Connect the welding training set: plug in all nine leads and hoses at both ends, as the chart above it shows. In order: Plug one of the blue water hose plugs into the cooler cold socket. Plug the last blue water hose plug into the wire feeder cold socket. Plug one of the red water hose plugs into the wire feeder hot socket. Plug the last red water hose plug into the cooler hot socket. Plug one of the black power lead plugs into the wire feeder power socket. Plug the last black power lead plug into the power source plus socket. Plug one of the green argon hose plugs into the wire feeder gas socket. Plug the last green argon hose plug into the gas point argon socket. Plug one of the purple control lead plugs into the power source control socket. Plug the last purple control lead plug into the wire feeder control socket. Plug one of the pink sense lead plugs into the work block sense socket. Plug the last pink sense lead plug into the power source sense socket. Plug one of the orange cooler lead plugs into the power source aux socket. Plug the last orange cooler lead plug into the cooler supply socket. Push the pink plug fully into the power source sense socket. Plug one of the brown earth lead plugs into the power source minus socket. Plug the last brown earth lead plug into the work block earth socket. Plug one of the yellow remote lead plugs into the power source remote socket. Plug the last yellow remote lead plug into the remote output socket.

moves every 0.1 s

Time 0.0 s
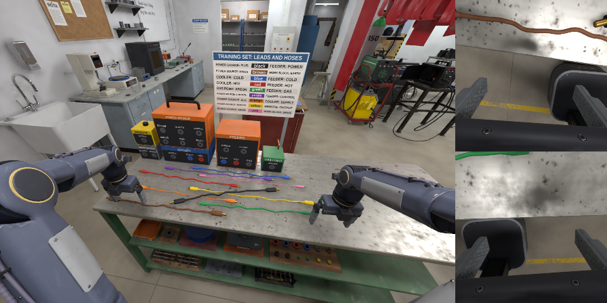C536 R589646338500600500599500490110e583548270 L398646362500600500600500490110e415553293

R500499499 L500499499
B502503500
B506511499
B511522497
B517534496
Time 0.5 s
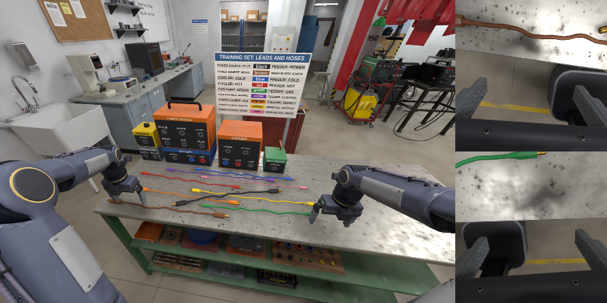C536 R588646338500600500599500490110e584548270 L398645363500600500600500490110e416553293

B522543495
B526550494
B528555493
B530559493
B530558493
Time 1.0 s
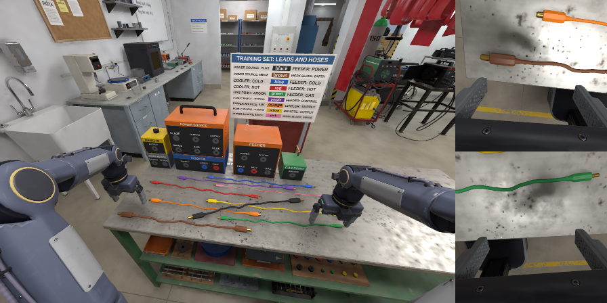C536 R589646338500600500599500490110e586548269 L398646363500600500600500490110e418553292

B530557493
B527553494
B524547495
R501500498 B520539495
B515529496
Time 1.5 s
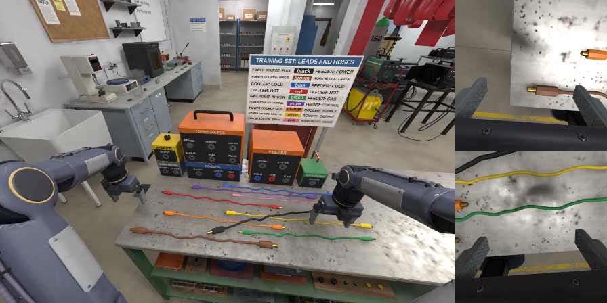C536 R589646337500600500599500490110e585548269 L399646362500600500600500490110e417553292

B509518498
hold
hold
hold
hold
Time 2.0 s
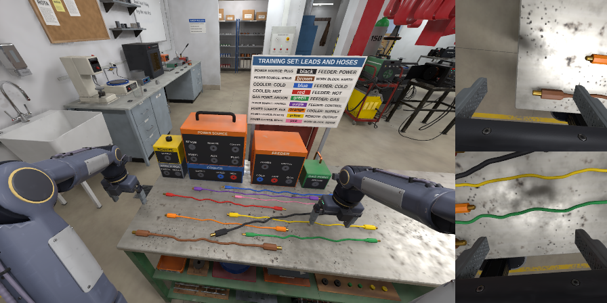C536 R589646338500600500599500490110e583548270 L398645362500600500599500490110e415553293

hold
hold
hold
R502501503501502499500 L506501502501498501500
R504503508502504498495 L512503506502496501495
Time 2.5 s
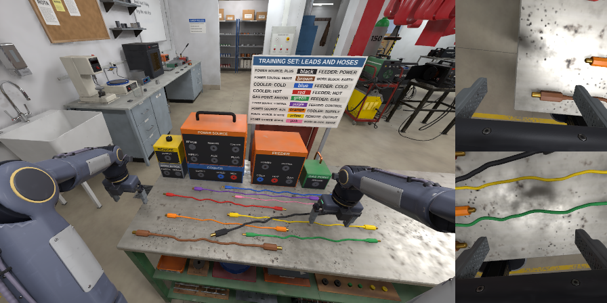C536 R589646339501600501599499488110e583548271 L400646363499600501600501492110e415553294

R508506514504506497500 L522505512504494502500
R511508520505509496489 L530507518507491503489
R514509527507512495500 L539509523508488505500
R516510531508514493495 L545511526509486505484
R518511531509515493500 L547511526510486505500
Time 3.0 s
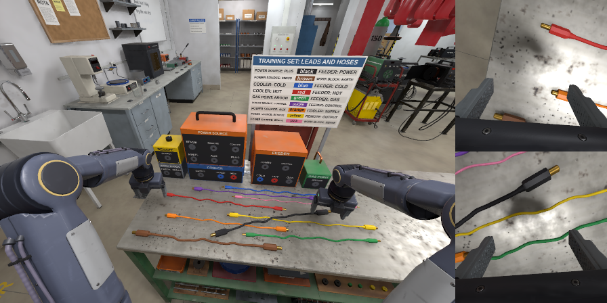C536 R596651352511599510594492468094e583551279 L419651375491599512599508512094e422553299

R519511531510515493494 L547510526511485505494
R520509530510515492500 L548509525511484505500
R521508530509516492494 L548509525510484505494
R521507529509516492500 L546508523510484506500
R522507527509515492495 L545507522511484506495
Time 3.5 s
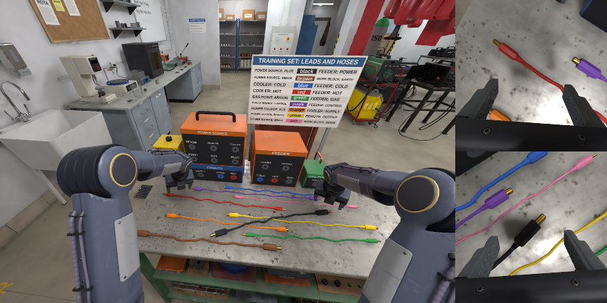C536 R607657368529594520580488441077e579556292 L443656388475593526590513541077e441555309

R521506524509515492500 L545506520511485505500
R521505524510516492494 L545505520511484505494
R521504522510516492500 L544505518510484506500
R522504521509516492494 L544504517511484506494
R521503519509515493500 L543504514511485505500
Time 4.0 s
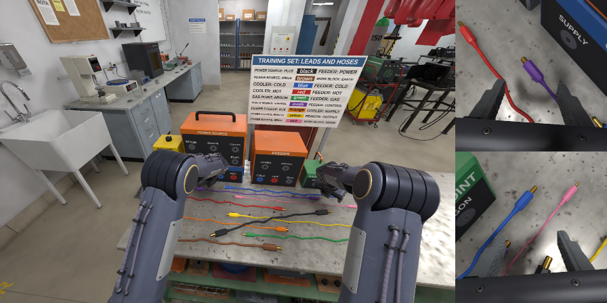C536 R618660380548585523558490419065e571563305 L467659398457584533573510567065e469564317

R520502518509515492495 L545503513511485505495
R520502515509515492500 L544503512510485505500
R518502515509515492496 L544503511510485505496
R516501512508514493500 L538502508509486505500
R513500509507512494500 L531501506508488504500
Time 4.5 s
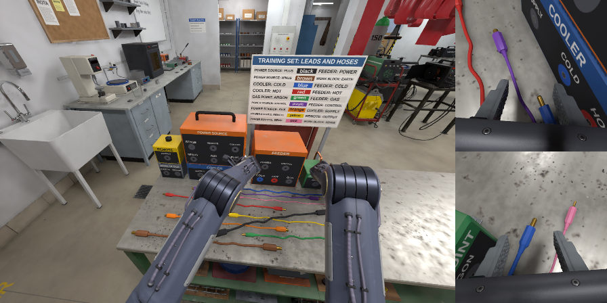C536 R627661388563575521535496407056e563573316 L487661403442575533554504584056e492581319

R509500506505508496500 L523501504506492503500
R505500504503505497500 L515501502504495502500
R503499501502503498500 L506499500
R500498500501501499497 L501499499501499500497
R499498499500500500497 L499499499500500500497
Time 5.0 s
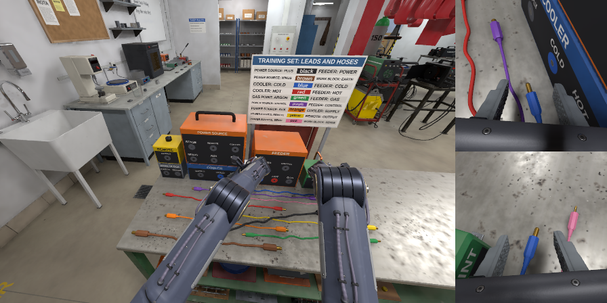C536 R631661390568571519527500404056e561577320 L495661405437571532546500589056e498590321

R498499499500500500497
R499499499500500500497
hold
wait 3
R498498498 L497498498
hold
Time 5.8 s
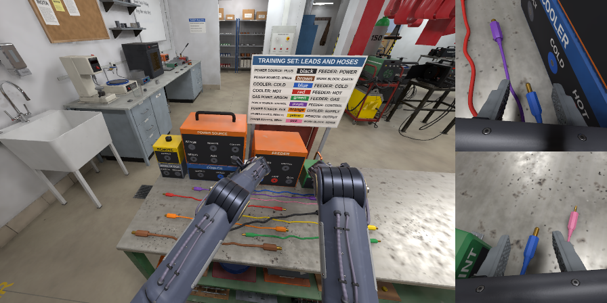C536 R631661390568571519527500404053e561577319 L495661404437571532546500589053e497590321

R498498498
hold
hold
R500501499500502500500 L500502499500499500500
R501505499500503500493 L502506498500497500493
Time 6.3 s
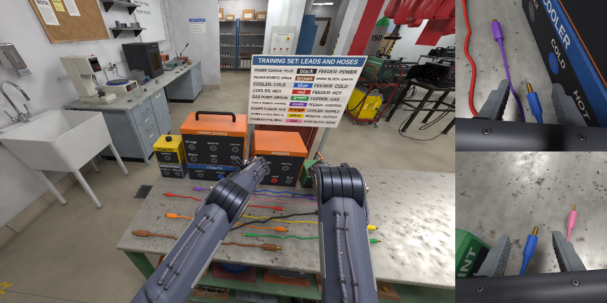C536 R631662390568571518525500403053e561577320 L495662404437571532545500589053e498591321

R502510498500505500500 L503511498500495500500
R503513498500507499491 L504514498501493500491
R503514499500506499500 L503516498501494500500
R501515498500504500500 L502516498500496500500
R500514498 L500514499
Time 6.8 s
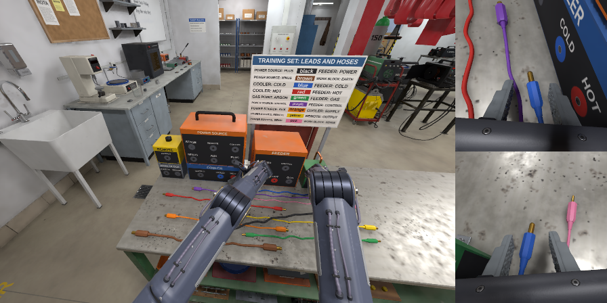C536 R632669389570571511517500401044e561584323 L497669404434570526537500593044e499600324

R499513499 L499513499
R499509499 L499510499
R499505499 L499507499
R499502499
hold
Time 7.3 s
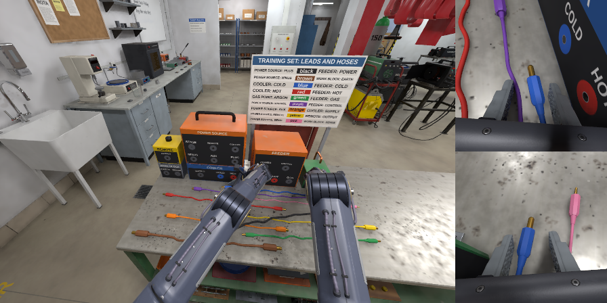C536 R632674389570571511516500401044e561587325 L497674404434570526537500593044e500604325

hold
R499499499500500500460 L499499498500500499460
R499499499500500500460 L499499498500500499460
R499499499500500500460 L499499499500500500460
hold
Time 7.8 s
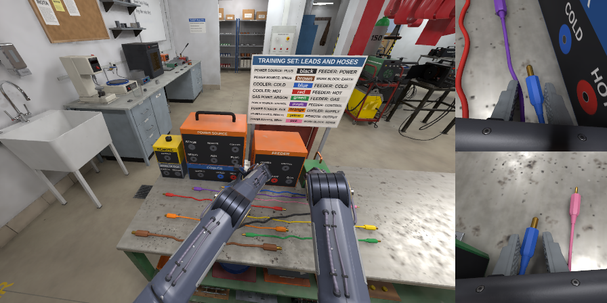C536 R632674389570571511516500401028e561587325 L497674404434571526537500593033e500604325

R499498499501500500472 L498500499500500500467
hold
R500498499500500499500
R500499499
hold
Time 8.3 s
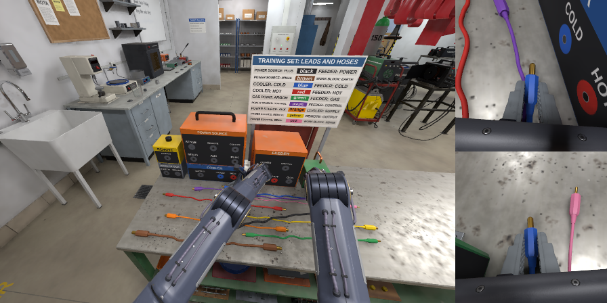C536 R632674389570571512516500401015e560587325 L497674404434571526536500593015e499604325

hold
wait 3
Le496502504
Le492501506
Le490501508
Le490502508
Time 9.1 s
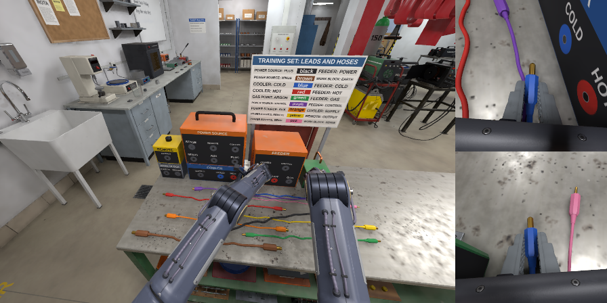C536 R632674389570571512516500401015e560587325 L497674404434571526537500593015e497603326

Le490502507
R500494497 L498495497
R499488495 L498489495
R499477492 L498478492
R498467488 L497468488
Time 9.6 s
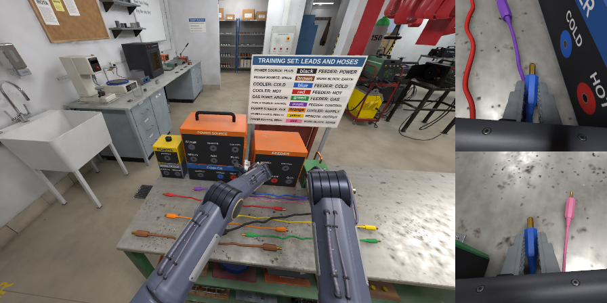C536 R632669388570571512516500401015e560583323 L497670402434571526537500593015e494598326

R497457485e502468480 L497457485e492465490
R496450484 L496452484500501500500e489462488
R490453486500497500500 L492455486500503500500
R481460490500493500500 L488461489500506500500
R470471495500489500500 L483472494500511501500
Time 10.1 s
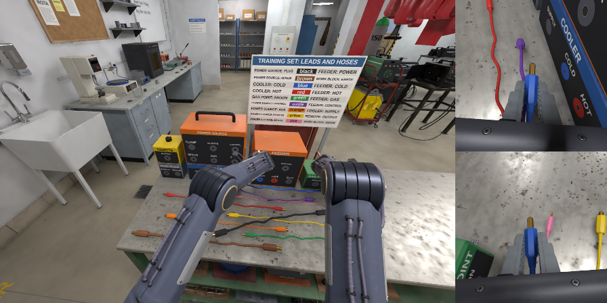C536 R628648381569571515521501402015e559566311 L494648396436571529541500591015e488578319

R460481499500486500500 L479482498500515501500
R452489501500483499500 L477490500500517500500
R447493502500482499500 L477493500500518499500
R444495502500481500500 L477495499500519500500
R443496502500481500500 L479496498500519500500
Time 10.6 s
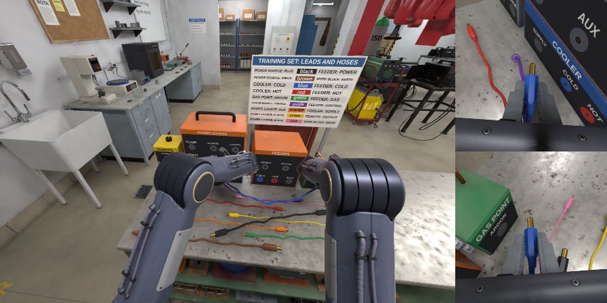C536 R603642382562570535549500413015e549555300 L483642396447571548567500574015e476561311

R442495501500481500500 L481496497500519500500
R441495499500482500500 L482495496499519500500
R441495498500482500500 L483495494499519500500
R440496497500482500500 L485495493500518499500
R443499498500482501500e492494486 L489499493500517499500
